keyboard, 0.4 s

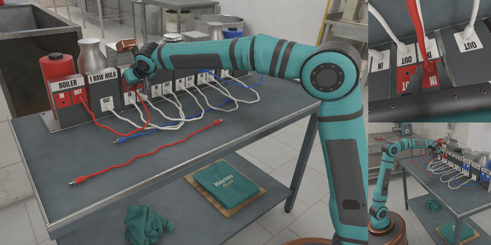R -206 441 1031, -43 71 56, -80 -1 -60, 28. Camera 568, 1 51 86, 100 -2 0

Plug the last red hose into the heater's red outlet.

> d48 r27 s25 e7
